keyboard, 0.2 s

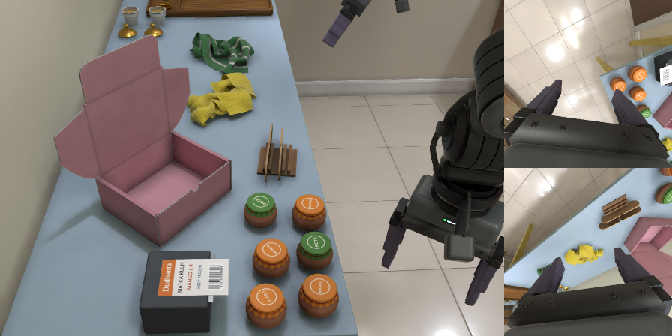R 194 485 1078, -44 90 4, -34 -13 -93, 94. L 226 494 404, -3 100 -1, -85 -2 52, 94. Base. Camera 754, 1 63 77, 100 -1 0

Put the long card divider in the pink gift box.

B 39 13 -1.2
